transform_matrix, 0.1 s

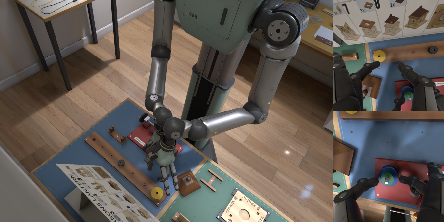R 399 82 845, 6 17 -98, 15 -98 -16, 42, tips 0 -30 129, 23 89 139, 0 30 130, -23 89 139. L 525 137 928, 39 3 -92, -19 -98 -11, 41, tips 0 30 145, 23 -102 130, 0 -28 146, -23 -103 128. Base. Camera 849 351 1847, -51 -33 -79, -64 77 9
right matrix: 0.986 0.151 0.065 0.399 0.138 -0.976 0.169 0.082 0.089 -0.158 -0.983 0.845; gripper: 0.042; thumb: 0.000 -0.030 0.129; index: 0.023 0.089 0.139; middle: 0.000 0.030 0.130; ring: -0.023 0.089 0.139
left matrix: 0.902 -0.191 0.388 0.525 -0.219 -0.975 0.028 0.137 0.373 -0.110 -0.921 0.928; gripper: 0.041; thumb: 0.000 0.030 0.145; index: 0.023 -0.102 0.130; middle: 0.000 -0.028 0.146; ring: -0.023 -0.103 0.128
base: 0.000 0.000 0.000

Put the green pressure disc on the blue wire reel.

right matrix: 0.986 0.151 0.065 0.398 0.139 -0.975 0.171 0.080 0.089 -0.160 -0.983 0.860; gripper: 0.047; thumb: 0.000 -0.032 0.129; index: 0.023 0.101 0.130; middle: 0.000 0.033 0.130; ring: -0.023 0.101 0.130
left matrix: 0.919 -0.298 0.259 0.534 -0.312 -0.950 0.014 0.083 0.242 -0.094 -0.966 0.909; thumb: 0.000 0.030 0.144; index: 0.023 -0.103 0.129; middle: 0.000 -0.029 0.146
